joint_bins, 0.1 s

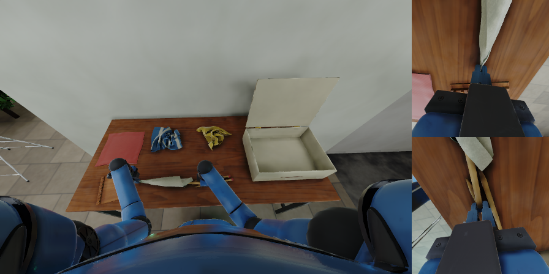R joints -35 1 95 0 -96 -52, 378 -9 32, 0 1 -100, 100 -7 0, 13. L joints 31 4 90 0 -95 -123, 410 413 28, 0 0 -100, -100 3 0, 3. Torso joints 756. Base. Camera 104 -3 874, 60 -3 -80, -4 -100 0

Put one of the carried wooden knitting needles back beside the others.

132 125 131 128 127 124 17 128 128 128 128 128 128 0 128 128 128 128
